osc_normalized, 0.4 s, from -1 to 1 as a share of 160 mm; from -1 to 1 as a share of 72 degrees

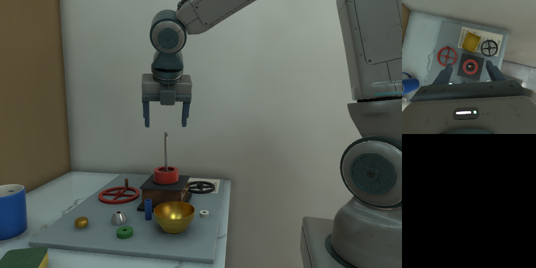R 509 -131 232, 21 -45 -87, -91 -42 0, 81. Camera 257 504 316, 24 -96 -17, -97 -25 1

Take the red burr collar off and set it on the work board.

[0.001, 0.000, -0.156, 0.000, 0.000, 0.000, -0.47]
